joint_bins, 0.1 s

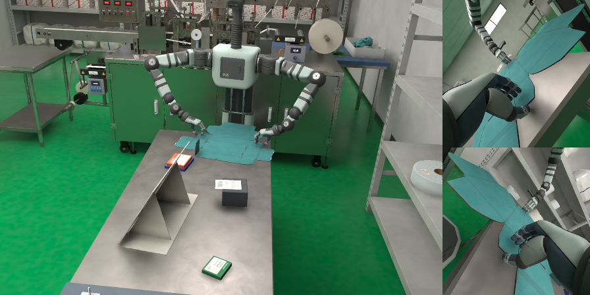R joints 89 60 31 118 -4 -16 -137, 284 -147 818, 0 30 -96, 1 96 30, 30, tips 13 19 104, 18 61 105, 3 61 105, -10 61 102. L joints 84 74 44 110 15 -32 -149, 292 227 818, 0 -30 -95, 2 95 -30, 30, tips 13 -19 104, 18 -61 105, 3 -61 105, -10 -62 102. Torso joints 787. Base. Camera 2410 544 1814, -87 -23 -44, -27 96 3

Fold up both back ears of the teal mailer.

127 126 129 128 127 130 129 97 128 128 128 128 128 128 128 128 128 128 128 128 127 126 128 129 127 130 129 100 128 128 128 128 128 128 128 128 128 128 128 128 128 128 128 128
